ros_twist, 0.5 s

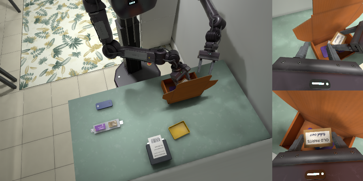R 547 105 115, 54 19 -82, 34 -94 0, 82. L 553 229 179, 62 -50 -60, -64 -77 -1, 54. Base. Camera 889 -330 1070, -41 14 -90, 43 90 -6

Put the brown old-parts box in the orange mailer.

right_twist: {linear: {x: 0.003, y: 0.000, z: -0.040}, angular: {x: 0.00, y: 0.00, z: 0.00}}
right_gripper: {position: 0.076}
left_twist: {linear: {x: 0.000, y: 0.000, z: 0.000}, angular: {x: 0.00, y: 0.00, z: 0.00}}
left_gripper: {position: 0.054}
cmd_vel: {linear: {x: 0.000, y: 0.000}, angular: {z: 0.000}}
